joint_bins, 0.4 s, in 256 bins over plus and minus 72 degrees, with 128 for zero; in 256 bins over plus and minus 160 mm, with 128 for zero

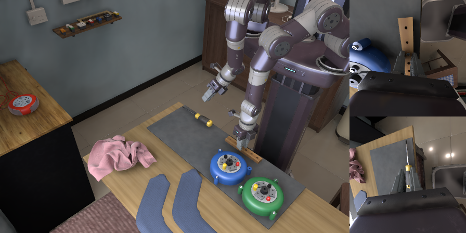R joints -18 32 68 102 -134 42 69, 285 -227 127, 29 -40 -87, -95 -6 -30, 16. L joints -29 53 54 73 25 0 80, 328 38 35, 1 0 -100, -97 25 -1, 19. Torso joints 870. Base. Camera 1125 474 976, -50 -55 -67, -74 67 0

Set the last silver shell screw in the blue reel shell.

128 128 128 128 128 128 128 41 128 129 127 129 128 128 127 0 128 128 128 128
